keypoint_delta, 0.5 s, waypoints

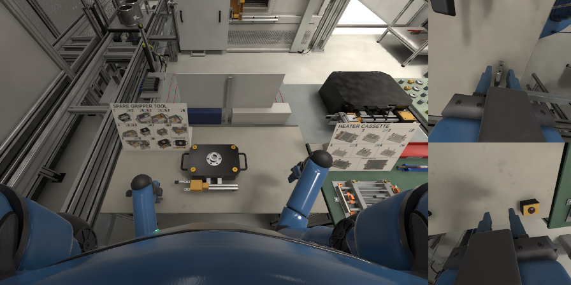R 399 775 268, 0 100 0, 100 0 0, 40. L -291 864 206, 0 100 0, 0 0 -100, 35. Base. Head 0 58. Camera 906, 0 85 53, 100 0 0

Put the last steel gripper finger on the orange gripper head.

R500500500 L500529498 B500500500 E500500
